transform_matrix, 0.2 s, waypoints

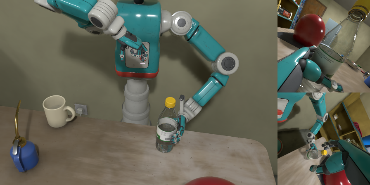R 280 -5 317, 0 -1 -100, -16 99 -1, 49, tips 10 1 82, 16 61 83, 4 61 83, -7 27 44, -14 26 39. L 340 110 84, 38 -92 -1, -92 -38 -9, 63, tips 10 17 76, 14 -79 76, 3 -79 78, -9 -79 75, -18 -76 62. Camera 946 29 739, -77 -2 -64, -4 100 3
right matrix: -0.988 -0.157 -0.004 0.280 -0.157 0.987 -0.008 -0.005 0.005 -0.008 -1.000 0.317; gripper: 0.049; thumb: 0.010 0.001 0.082; index: 0.016 0.061 0.083; middle: 0.004 0.061 0.083; ring: -0.007 0.027 0.044; little: -0.014 0.026 0.039
left matrix: -0.076 -0.922 0.380 0.340 -0.041 -0.378 -0.925 0.110 0.996 -0.086 -0.009 0.084; gripper: 0.063; thumb: 0.010 0.017 0.076; index: 0.014 -0.079 0.076; middle: 0.003 -0.079 0.078; ring: -0.009 -0.079 0.075; little: -0.018 -0.076 0.062

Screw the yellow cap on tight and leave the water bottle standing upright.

right matrix: -0.988 -0.158 -0.004 0.279 -0.158 0.987 -0.009 -0.005 0.005 -0.008 -1.000 0.317; gripper: 0.050; index: 0.016 0.061 0.082; middle: 0.005 0.061 0.082
left index: 0.014 -0.079 0.077; little: -0.018 -0.077 0.061
